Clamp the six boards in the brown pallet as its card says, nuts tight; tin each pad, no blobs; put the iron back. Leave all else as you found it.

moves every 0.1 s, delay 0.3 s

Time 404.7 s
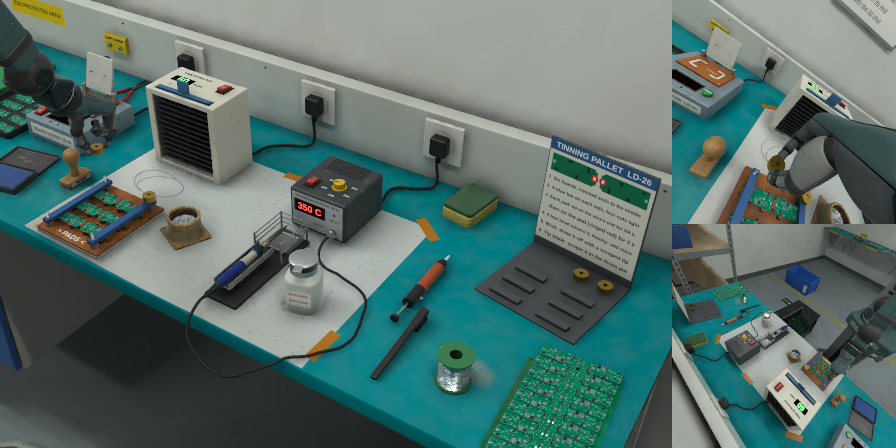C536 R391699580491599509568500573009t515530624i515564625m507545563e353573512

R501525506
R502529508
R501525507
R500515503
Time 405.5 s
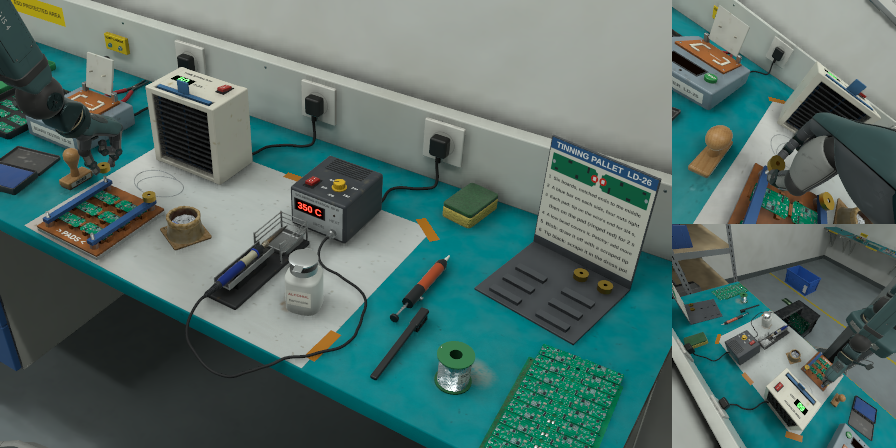C536 R392711583490599509567500574009t515530624i515564625m507545563e360580523

R500504500
R501509500
R501509500
R500506500
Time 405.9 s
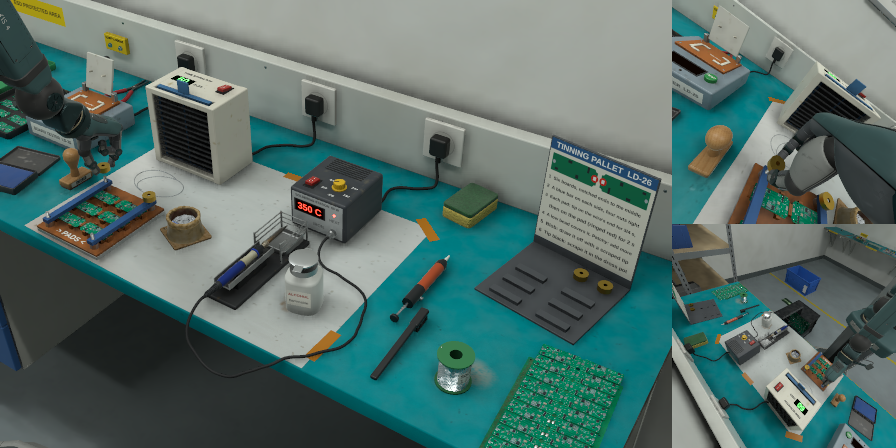C536 R392712583490599509567500574009t515530624i515564625m507545563e361580524

R500503500
hold
hold
hold
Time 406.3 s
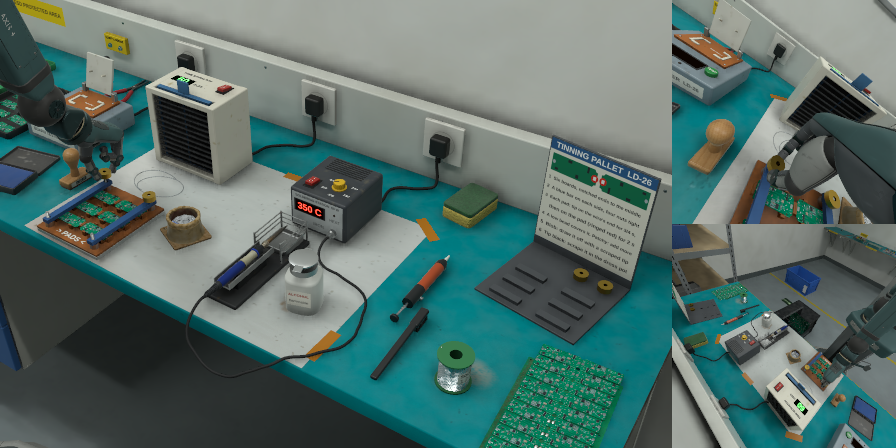C536 R392715583490599509567500574009t515530624i515564625m507545563e362582526

R500503500
R500505500t501506499i501495499
R500504500t500502500i500498500
Rt500499500i500501500
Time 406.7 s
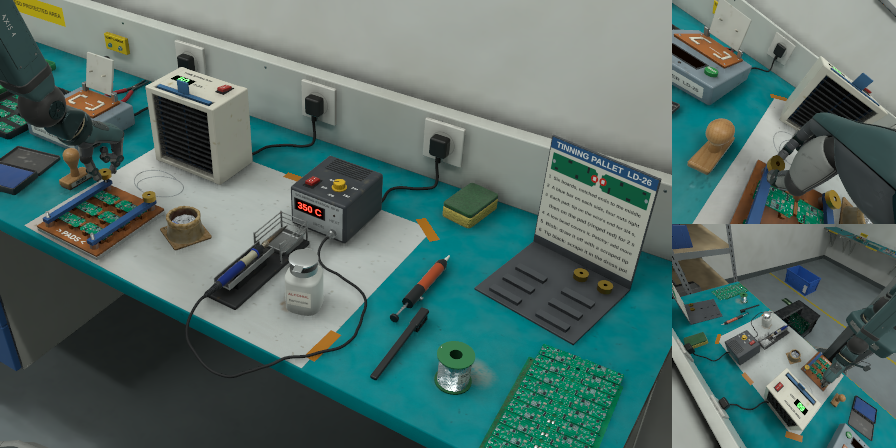C536 R392715583490599509567500574010t515530624i515564625m507545563e362582527

Rt500497500i500504500
Rt500497500i500504500
hold
Rt500498500i500502500m500499502
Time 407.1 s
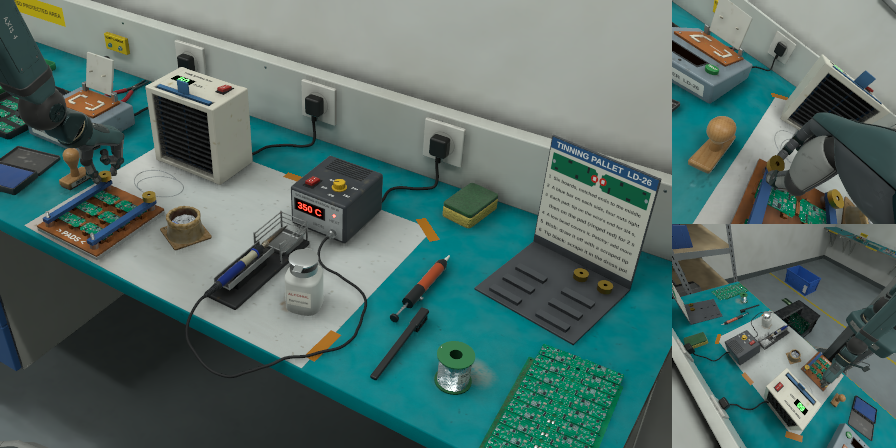C536 R392716583490599509567500574012t515528624i515565625m507545563e363583527

Rm500499506
Ri500501500
Rt500499500m500500506
R500500500500499499500m500500502
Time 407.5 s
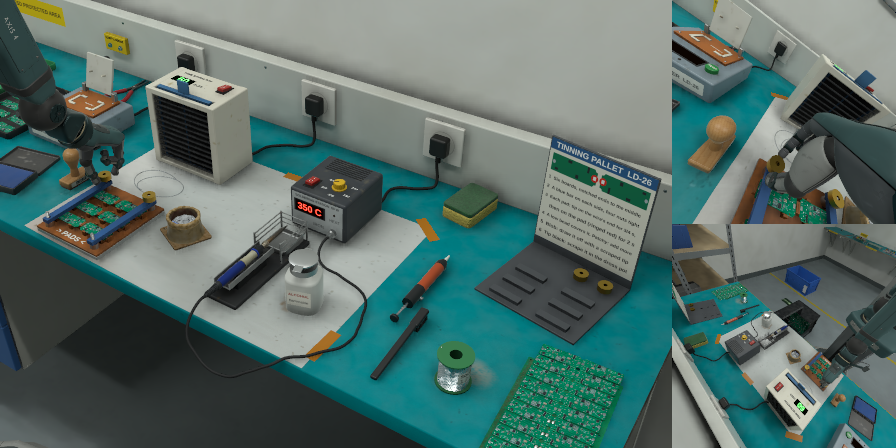C536 R392716583490599509567500574016t515525624i515568625m507544565e363583527

R500500500499496498500m500500502
R499500501497494497500m500500502
R499500501496492496500
R499501501496491495500m500500502
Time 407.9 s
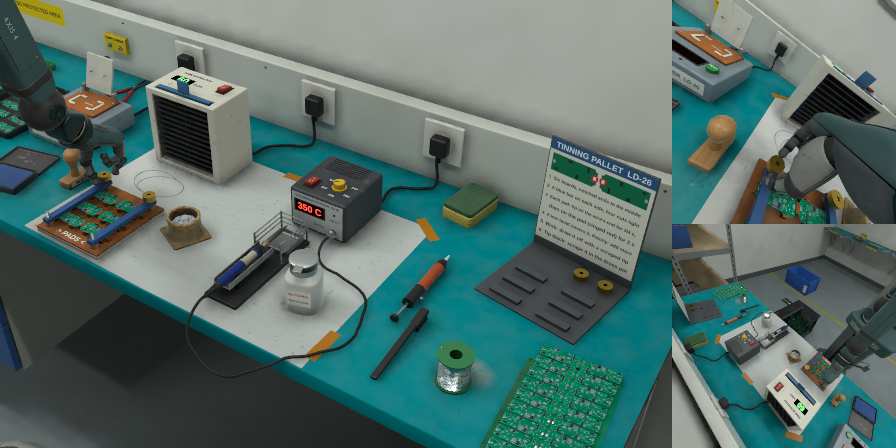C536 R392717583492599508565500576017t515525624i515569625m507544570e363583528

R499500501497491495500m500500502
R499500501497493496500
R499500501498496498500m500500502
hold
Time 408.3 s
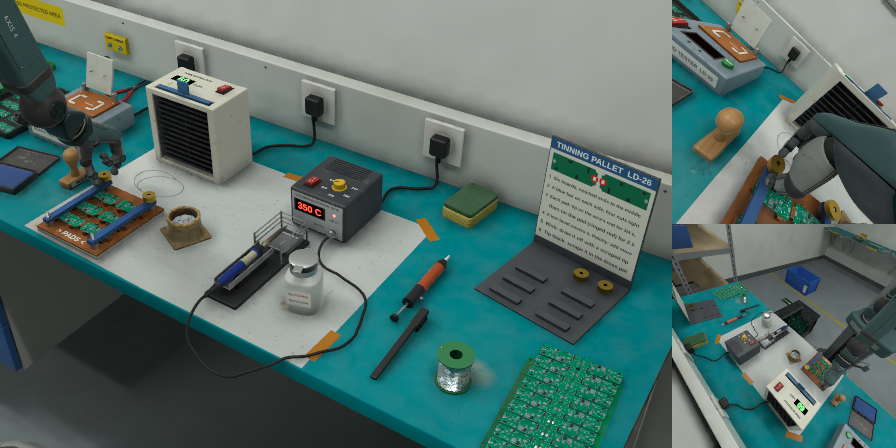C536 R392717583498600502555500583017t515525624i515569625m507544572e362583528

R500500500
hold
hold
Rt500505500i500496500
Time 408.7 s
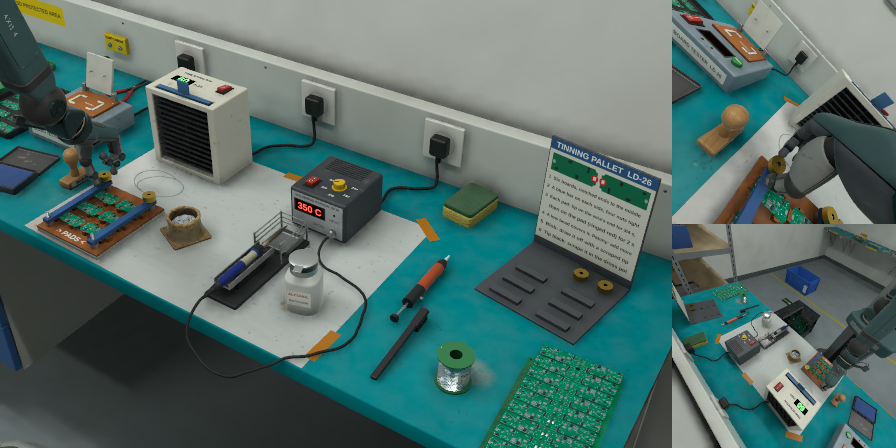C536 R391717583500600500552500585017t515525624i515569625m507544574e362583528

Ri500495500
Rt500505500
Rt500499500i500495500
Rt500499500i500495500
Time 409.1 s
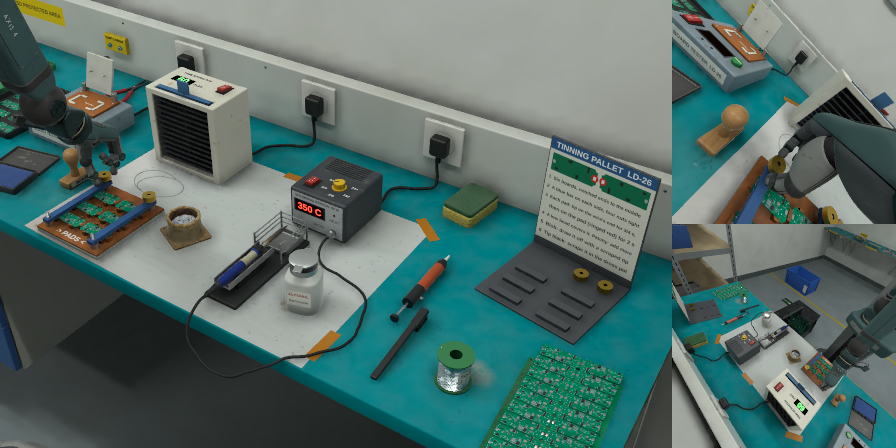C536 R391717583500600500552500585013t515527624i515566625m507544574e362583528

Rt500503499i500498499
Rt501508498i501495498m500500498
Rt501510498i501494498m500500497
Rt500509498
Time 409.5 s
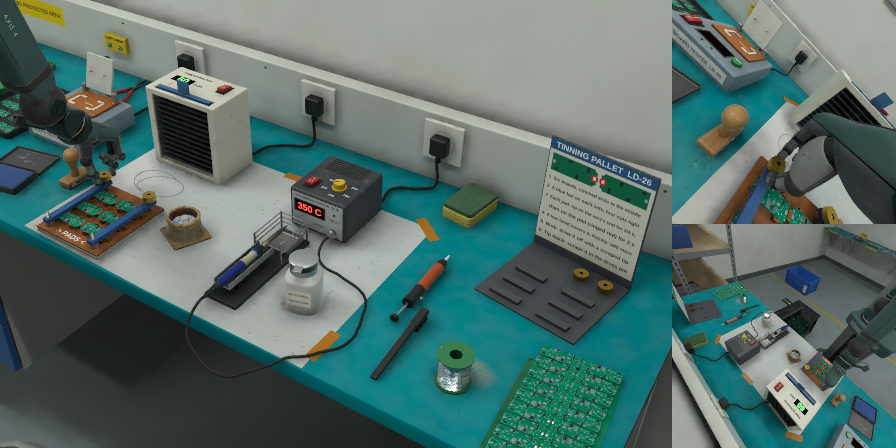C536 R392717584500600500552500585012t515527625i515563626m507544574e362583528

Rm500500497
Ri501493498m500500497
Rt500505499i501496499m500500497
Rt500503499i500497499m500500497
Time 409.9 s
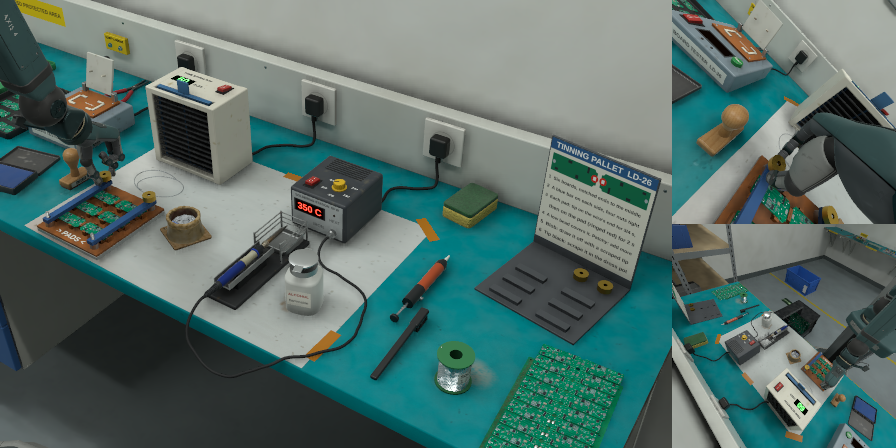C536 R391717583500600500552500585010t516529624i515563625m507544571e362583528

Rt500504499m500500497
Rm500500499
hold
hold
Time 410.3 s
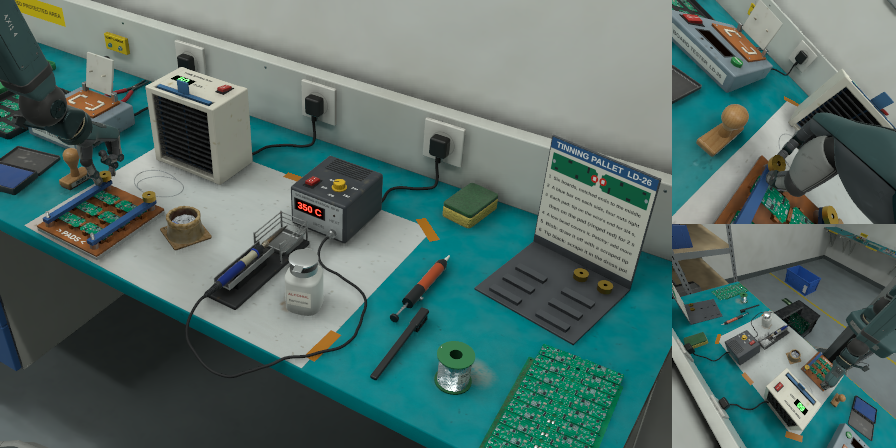C536 R391717583500600500552500585011t515528624i515563625m507544567e362583528

hold
hold
hold
hold
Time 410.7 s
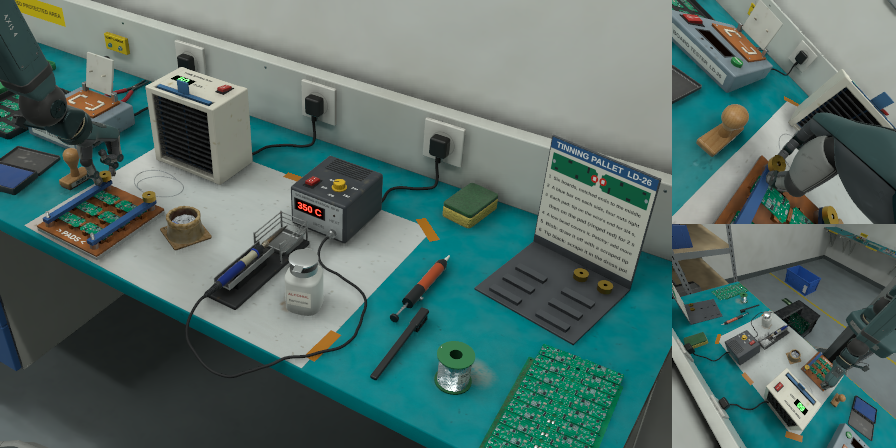C536 R391717583500600500552500585011t515528624i515563625m507544567e362583528

hold
hold
Ri501496499m500500501
Rt500496500i500504500m500500502
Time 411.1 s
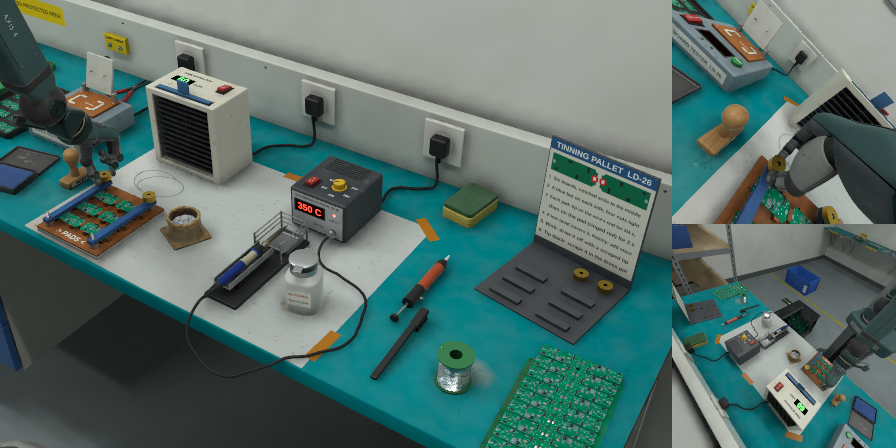C536 R391717583500600500552500585011t515528624i515563625m507544567e362583528

Rt499495500i501505500m500500503
Rt494497500i506503500m500500503
Rt488501500i512499500m500500503
Rt485506500i514494500
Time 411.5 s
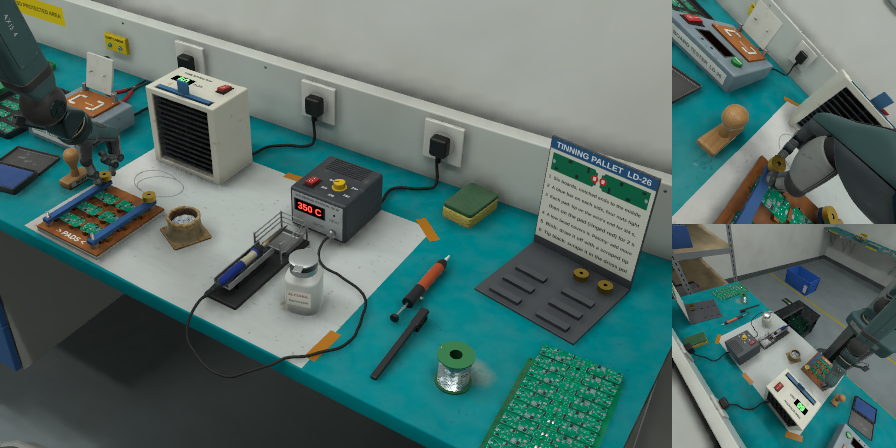C536 R392717583500600500552500585014t515526624i516566625m507544569e362583528

Rt488508500i510493500m500500502
Rt496509500i503492500
Rt504510499i497491498m500500502
Rt508510499i494490497
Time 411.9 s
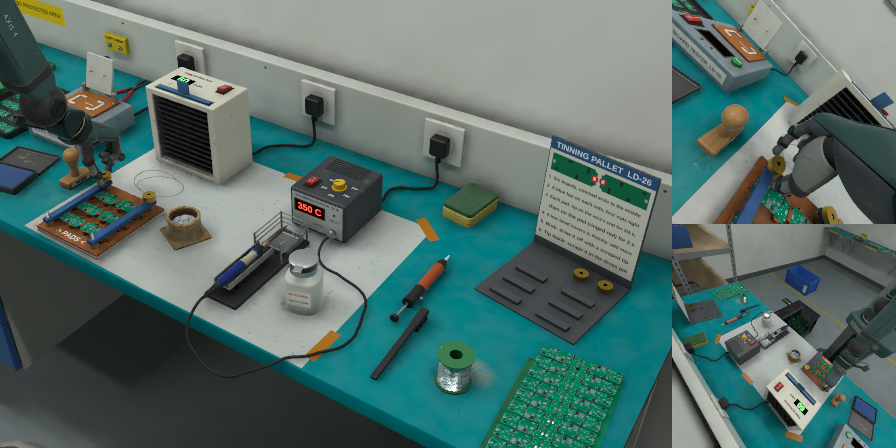C536 R392717583500600500552500585010t500529624i530563625m507544572e362583528

Rt508505500i495493498
Rt508504500
Rt508503499i495494498
Rt509504499i495495498
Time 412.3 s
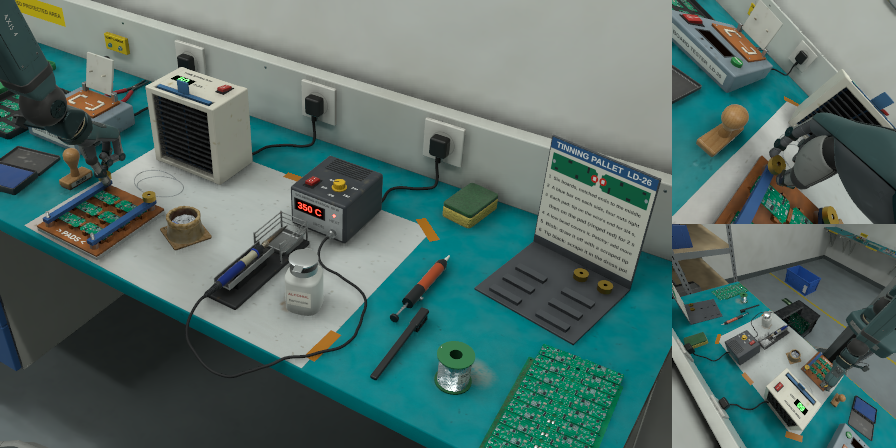C536 R392717584500600500552500585001t502535624i528558625m507544574e362583528

Rt510504498i494495497
Rt511505498i494494497m500501501
Rt511506498i494494497
Rt510507498i494493497
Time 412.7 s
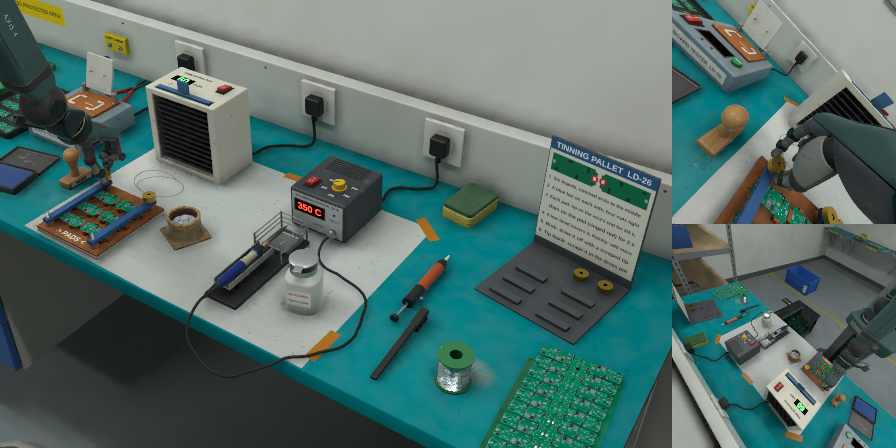C536 R391717584500600500552500585005t505532624i525560626m507544574e362583528

Rt509508498
Rt505498500i497501500
Rt503495500i499504500
Rt502495500i500505500
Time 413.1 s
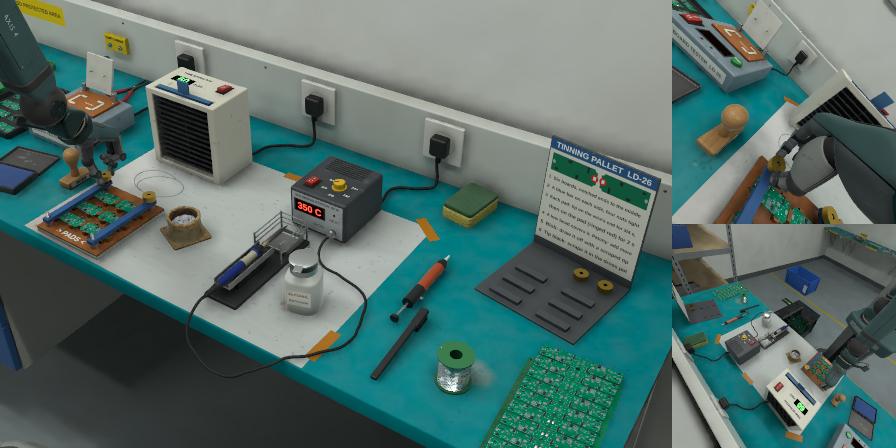C536 R392717583500600500552500585010t512529624i516563625m507545575e362583528

Rt497497500i503503500
Rt490500500i509500500
Rt486505500i514496500
Rt486507500i513493500
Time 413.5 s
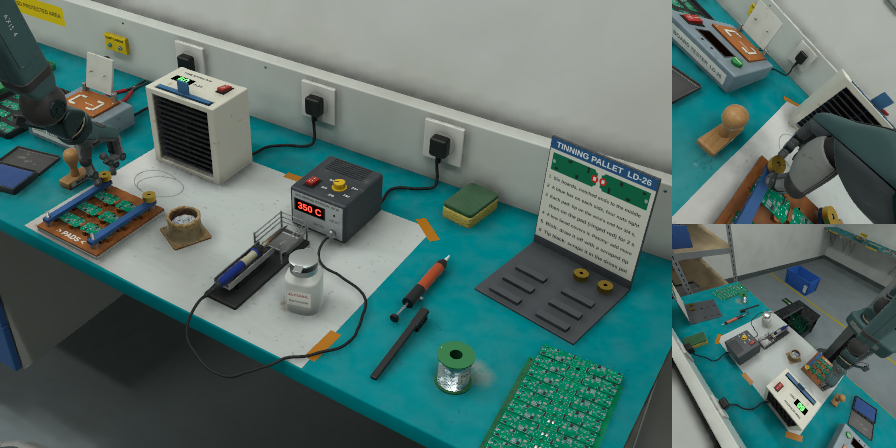C536 R391717583500600500552500585017t515525624i516567625m507545575e362583528

Rt494508500i507492500
Rt501509500i499491499
Rt507510499i494490498
Rt509507500
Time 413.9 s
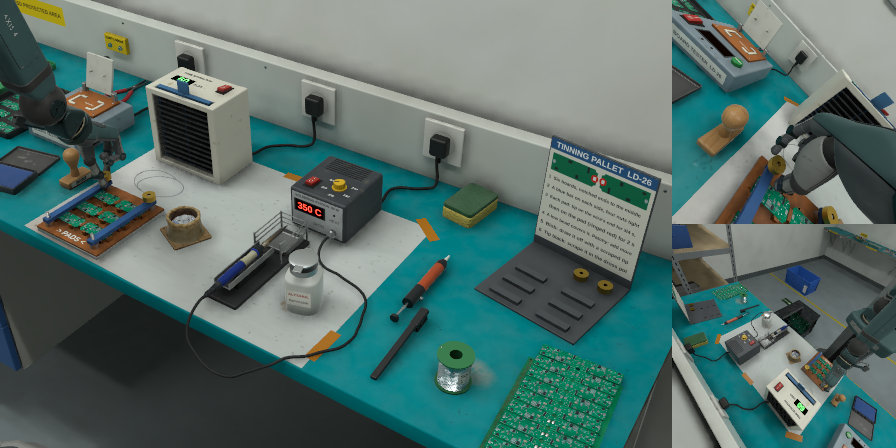C536 R391717583500600500552500585008t499530624i531561625m507545575e362583528

hold
Rt508504499i496494497
Rt509504499i495494497
Rt510504498i494494497
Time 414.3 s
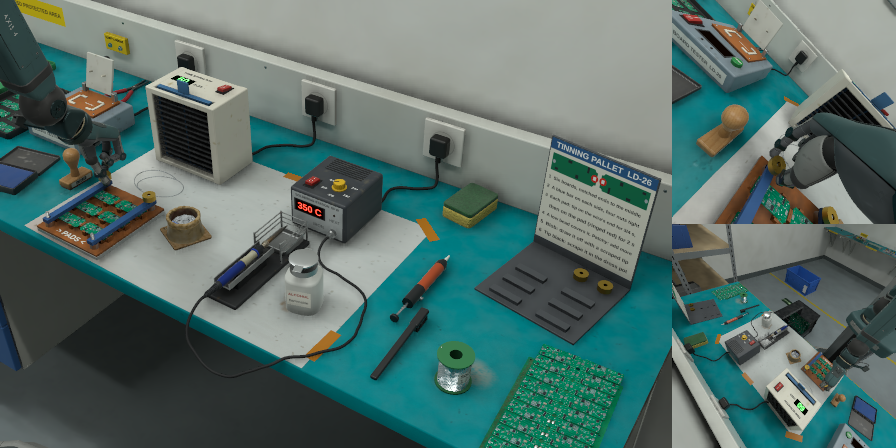C536 R392717584500600500552500585002t503535625i528559626m507545575e362583528

Rt510504498i493494497
Rt510505498i493493497
Rt510507498i494493497
Ri495492498
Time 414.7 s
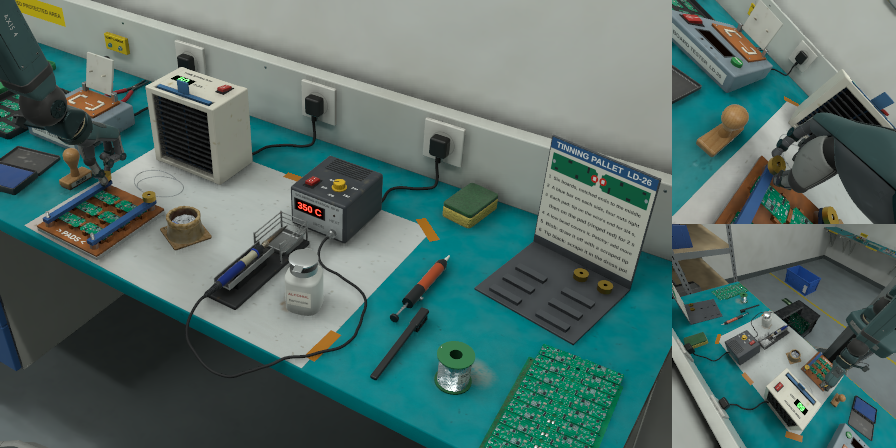C536 R392717584500600500552500585007t507531624i523562625m507545575e362583528

Rt504499500i497501500
Rt502496500i498503500
Rt501494500i500505500
Rt499496500i502504500
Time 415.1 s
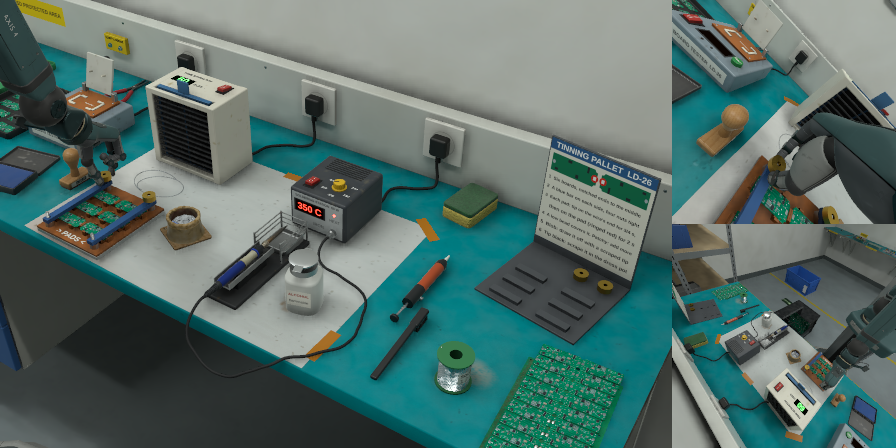C536 R391717583500600500552500585010t514529624i515563625m507545575e362583528

Rt493499500i507501500
Rt487503500i512497500
Rt485507500i514493500
Rt490508500i509493500
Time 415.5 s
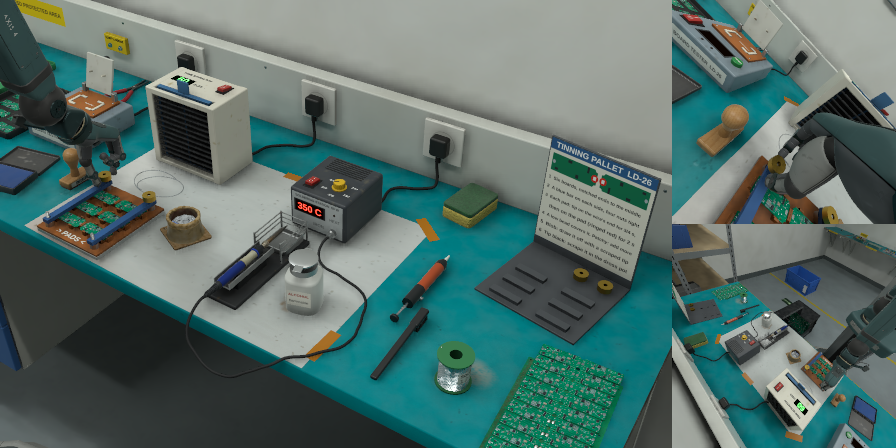C536 R391717583500600500552500585017t513524624i518568625m507545575e362583528

Rt498509499i502492499
Rt505510499i496490498
Rt508510499i494490498
Rt508505500i496493498
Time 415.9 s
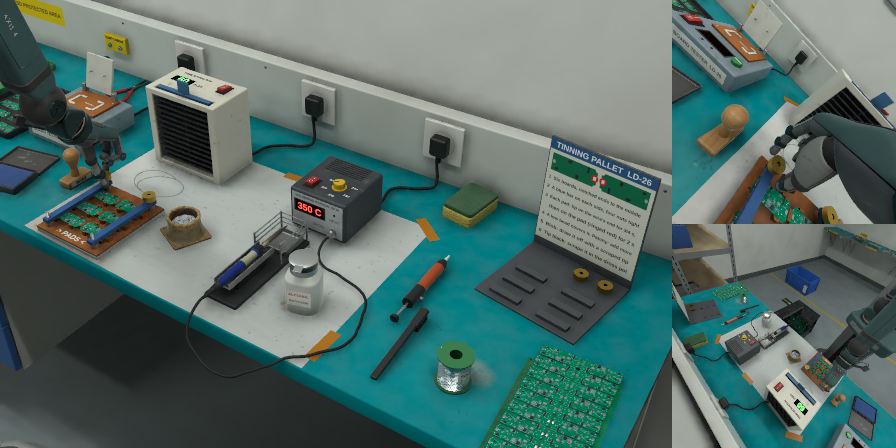C536 R391717583500600500552500585006t499532625i531560625m507545575e362583528

Rt507503500i495494498
Rt508503499i495495497
Rt509503499i494495497
Rt509504498i494495497
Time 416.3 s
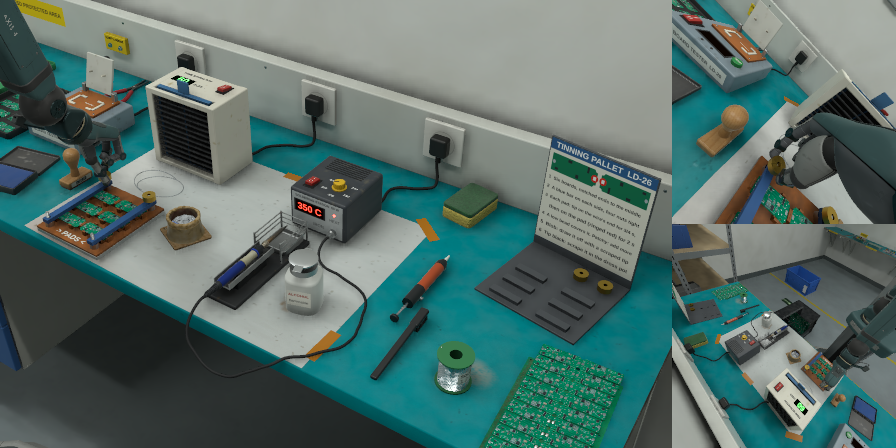C536 R391717584500600500552500585001t503535624i528558625m507545575e362583528

Rt510505498i494494497
Rt510506498i494493498
Rt509507498i495493498
Rt508508498
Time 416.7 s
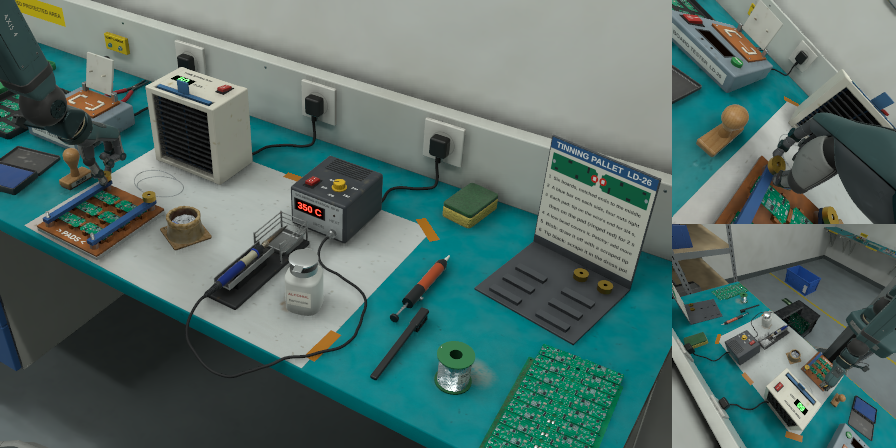C536 R391717584500600500552500585007t508531624i522562625m507545575e362583528

Rt504498500i498502500
Rt502495500i499505500
Rt501495500i500505500
Rt495497500i504503500
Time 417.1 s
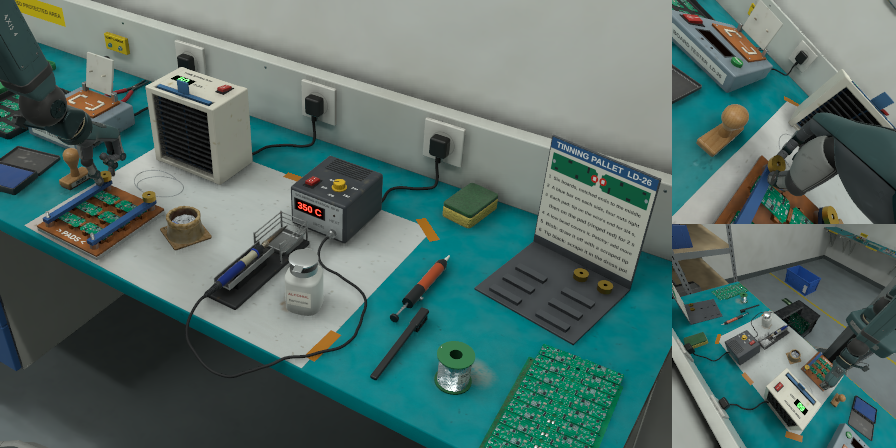C536 R391717583500600500552500585010t514529624i516563625m507545575e362583528

Rt489501500i510499500
Rt485505500i514495500
Rt487507500i512493500
Rt495508499i506492499
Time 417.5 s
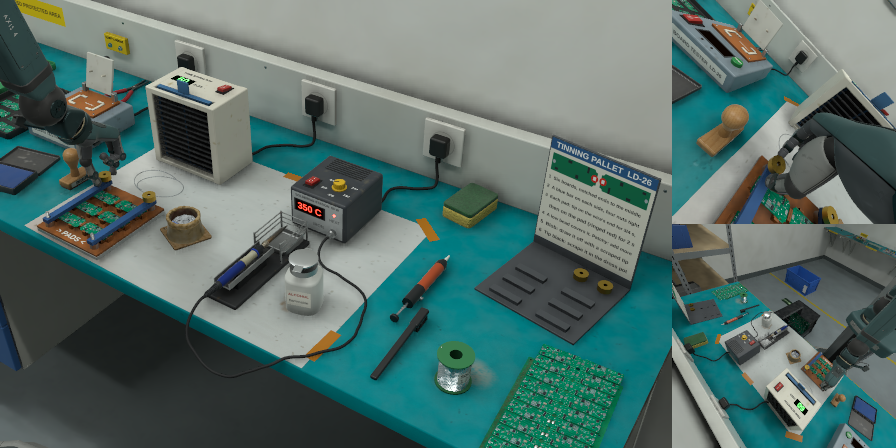C536 R391717583500600500552500585017t511525624i520567625m507545575e362583528

Rt503510499i498491498
Rt508511499i494490498
Rt509506500
Ri496494498
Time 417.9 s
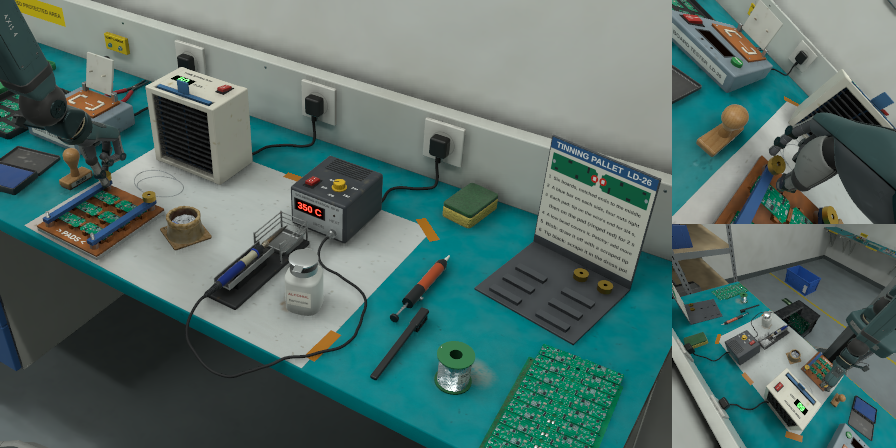C536 R391717583500600500552500585003t500533624i530558625m507545575e362583528

Rt507504500i495495498
Rt508504499i495495497
Rt509504498i494495497
Rt510504498i494494497
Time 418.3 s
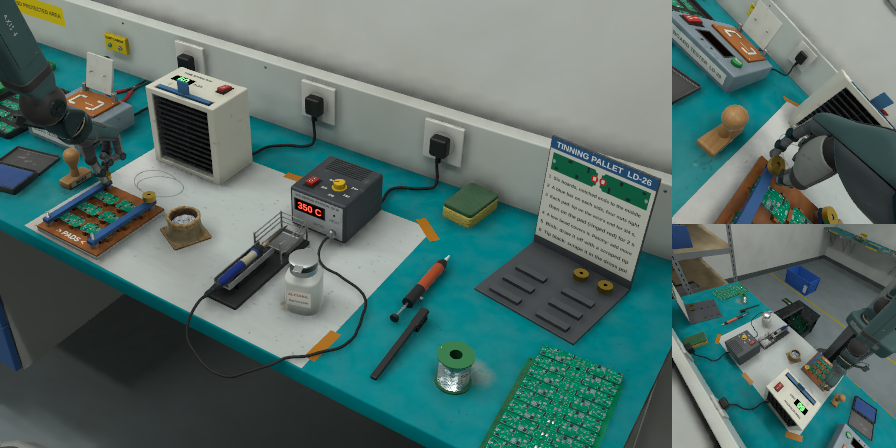C536 R391717584500600500552500585002t504534624i527558625m507545575e362583528

Rt511505498i494494498
Rt510507498i494493498
Rt509508498
Rt505499500i497501500
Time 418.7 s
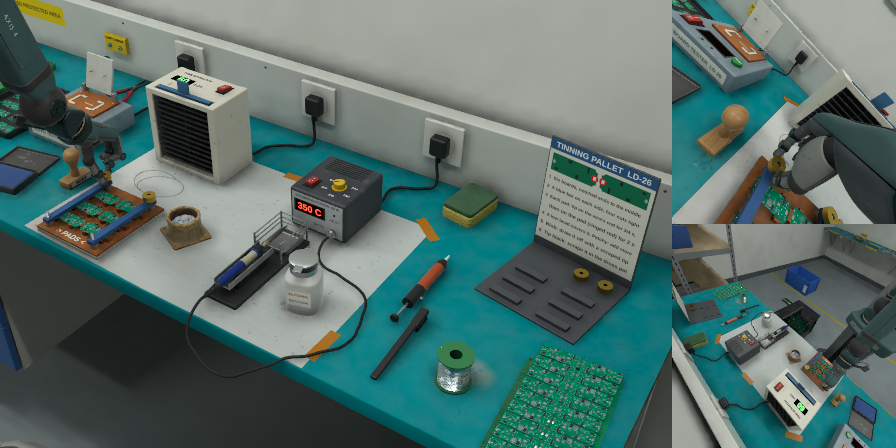C536 R391717584500600500552500585008t509530624i521562625m507545575e362583528

Rt503496500i499504500
Rt502495500i500505500
Rt498497500i503504500
Rt491499500i508501500
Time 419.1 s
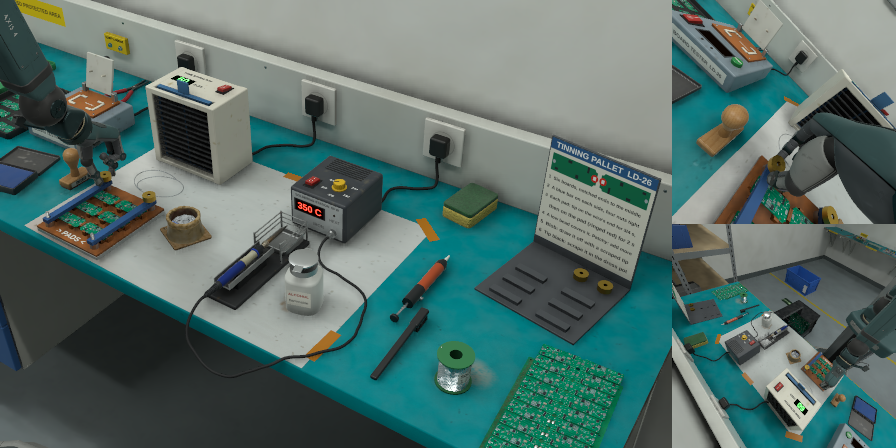C536 R391717583500600500552500585013t515527625i516564626m507545575e362583528

Rt486504500i513496500
Rt486507500i513493500
Rt492508499i508492499
Rt500509500i501492499
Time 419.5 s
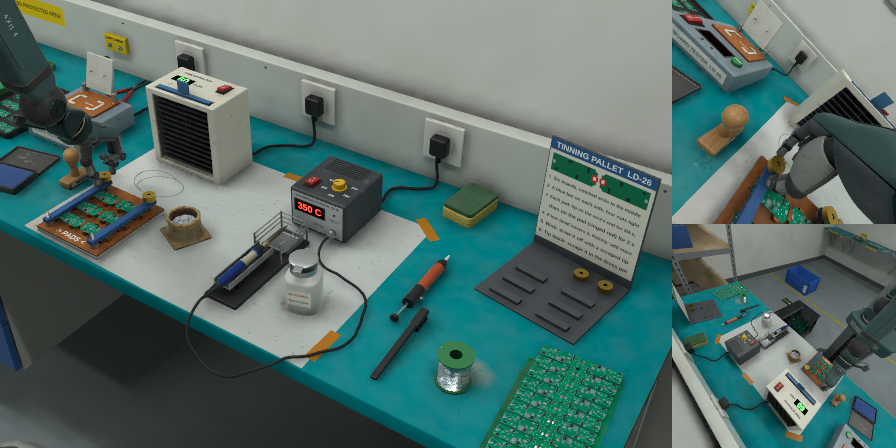C536 R391717583500600500552500585016t507525625i523567626m507545575e362583528

Rt506510499i495490498
Rt508510499i494490498
Rt507505500i495493498
Rt507504500i495494498
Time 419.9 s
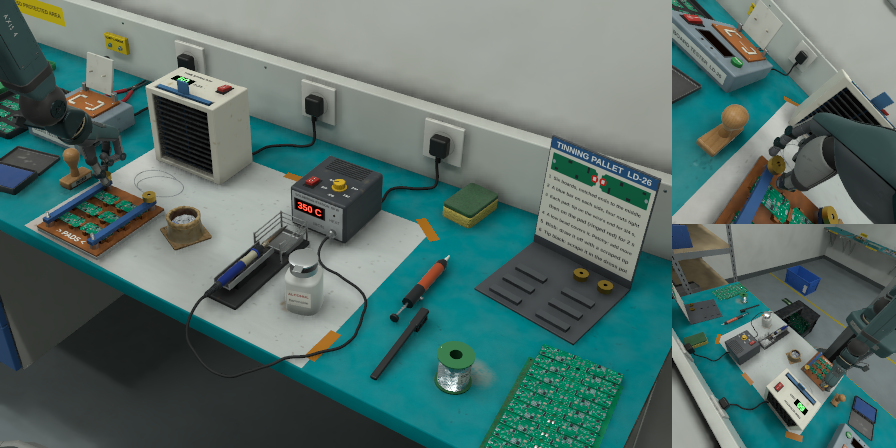C536 R391717584500600500552500585002t502534624i530558625m507545575e362583528

Rt508504499i495495497
Rt509504498i494495497
Rt510504498i493495497
Rt511505498
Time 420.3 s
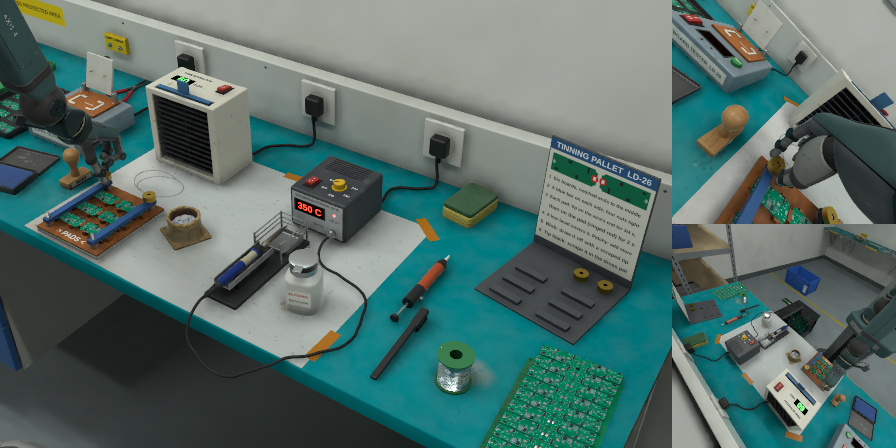C536 R391717584500600500552500585003t504534625i527559626m507545575e362583528

Rt510507498i494493497
Rt510508498i496492498
hold
Rt504497500i498502500
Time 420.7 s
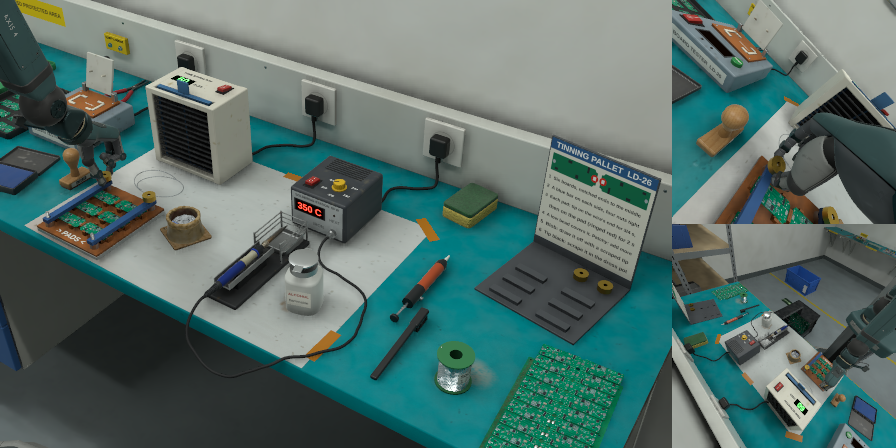C536 R392717584500600500552500585009t510530624i519563625m507545575e362583528

Rt502494500i499505500
Rt500495500i500505500
Rt495498500i506502500
Rt488502500i511498500
